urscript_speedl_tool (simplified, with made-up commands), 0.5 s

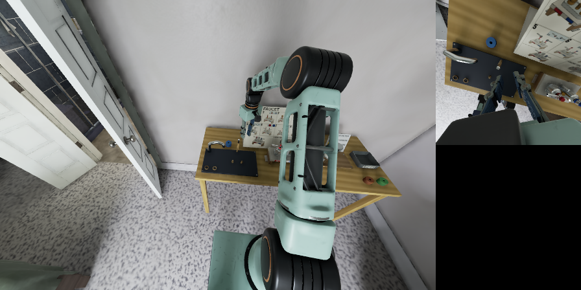R 160 570 597, 1 100 0, 88 -1 48, 30. Base. Camera 740, 0 75 67, 100 0 0

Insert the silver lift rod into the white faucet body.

speedl(in_tool([0.039, -0.044, 0.044, 0.00, 0.01, 0.13]), a=5)
rq_move(199)
set_base([0.000, 0.000, 0.000])
